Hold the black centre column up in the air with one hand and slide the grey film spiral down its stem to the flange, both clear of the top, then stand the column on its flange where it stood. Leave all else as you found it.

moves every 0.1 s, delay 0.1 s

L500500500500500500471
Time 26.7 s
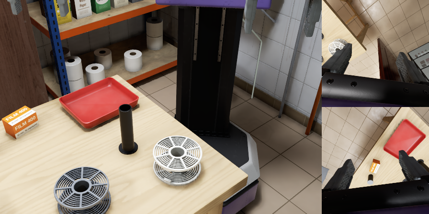C537 R437578441500600500599500489094e413535520 L554571405500600500599500489094e597505476

R502501499499497500500 L499501500500498502500
R504502497498492500500e498506498 L496504499500495505500
R508503494497482500500e497508497 L492509498501489510500
R512505490495472500500 L486514496501483515500
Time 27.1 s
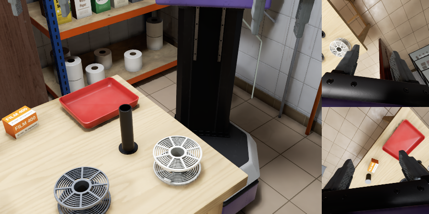C537 R438578440500600499600500495094e412535520 L553572405496600500600504493065e598505476

R516507487493464501500 L482517494503479520500
R519508485491459502500 L480519493504476523500
R520508485490457502500 L479519493506475524500
R520508485490457503500 L479519494507475524500
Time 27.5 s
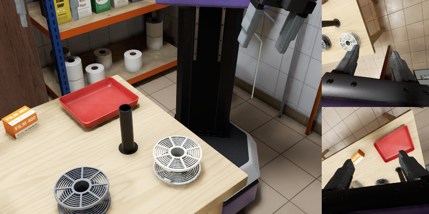C537 R444581436501599490591503541094e412537519 L546579402471596500594528520065e603507473

R519508485490458504500 L479518494509476524500
R519509485490459506500 L480518494511478525500
R519508485490459507500 L480517493512479525500
R520508485490459508500 L481517493514480525500
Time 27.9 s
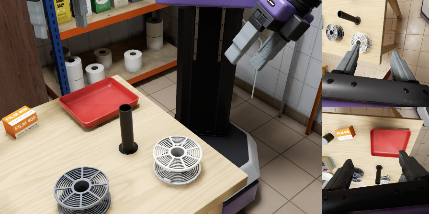C537 R451584430504598479556515581094e412538517 L538585400444583498571549551065e610511469

R519507485489460509500 L481516494516481524500
R518508485489460510500e503497495 L481516494517482525500
R519508485489460511500 L480516494518483525500
R520508485488459513500 L481517494520485526500
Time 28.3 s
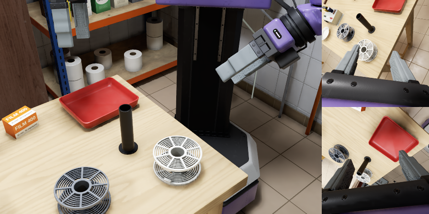C537 R458587424506595469505531595094e413538515 L531592398422562497539553575065e618521463

R520507485488460514500 L482516493521487526500
R519507485488461514500 L483516493522488526500
R518507485488462515500 L483514493523490525500
R518508485487462516500 L483515494523492525500
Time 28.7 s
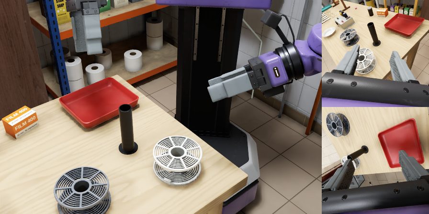C537 R465590418508591459452540578094e414537512 L524598395407536496510537592065e624539455

R519508486487463518500 L484514494523494525500
R519508486487464519500 L486514494522495524500
R519507485487464520500 L489511495518497520500
R520507485487464521500 L492508496513498514500
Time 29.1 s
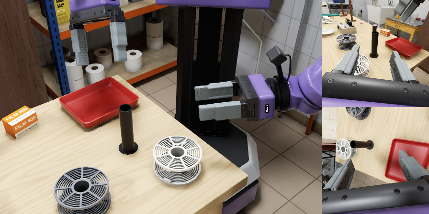C537 R472593413510585449414534539094e416536508 L518603393400508495496509599065e624558451

R519506486487465521500 L495504498507499509500
R518507487487467521500
R515506489489473518500
R511504492492481513500
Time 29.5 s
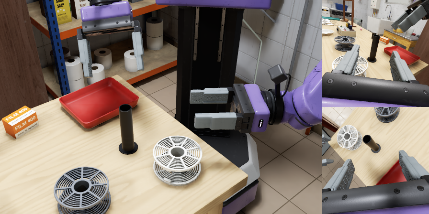C537 R479596407512579440401510493094e419534503 L517605392400497494494500600065e621566450

R506502496495489507500
hold
hold
R500500499
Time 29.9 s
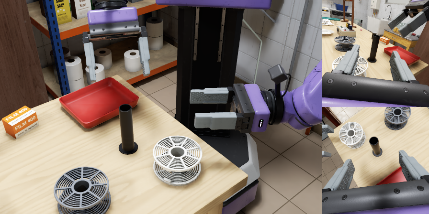C537 R482597406514577437402500478094e420534501 L517605392400497494494500600065e621566450

R502504493
R504508485500500500461
R505516475
R506522469
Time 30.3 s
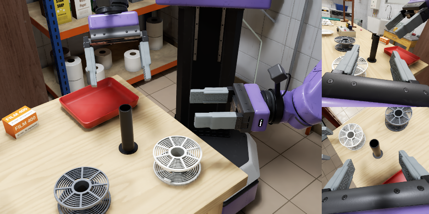C537 R482599402514577437402500479079e421534499 L517605392400497494494500600065e621566450

R506525471
R505523477
R503517485
R502511491
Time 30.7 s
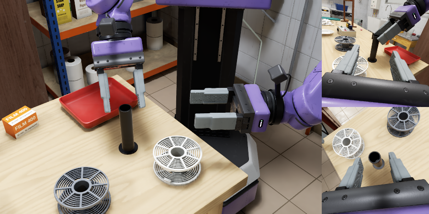C537 R484608392514577438402500479055e427536489 L517605392400497494494500600065e621566450

R501505496
hold
hold
hold
R500500500500500500460
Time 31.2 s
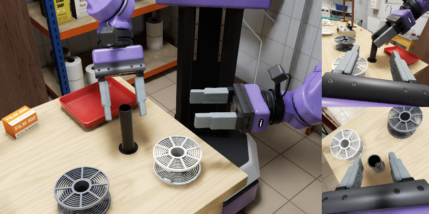C537 R485610391514577437402500479055e429538487 L517605392400497494494500600065e621566450

R500500500500500500460
R500500500500500500460
R500499500500500500476
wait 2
R500497500
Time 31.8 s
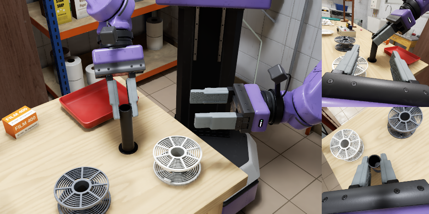C537 R485610391514577437402500479023e429538487 L517605392400497494494500600065e621566450

R500493500
R502482500
R505470501
R510458500
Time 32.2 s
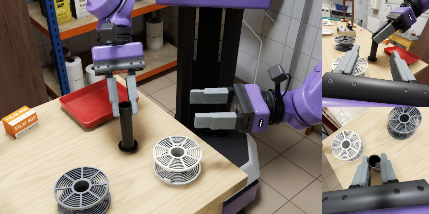C537 R485607391514577437402500479023e429537488 L517605392400497494494500600065e621566450

R516452500500498500500
R524452500500494500500 L499500500
R532457500500489500500 L496499500
R535465500500487500500 L489498500
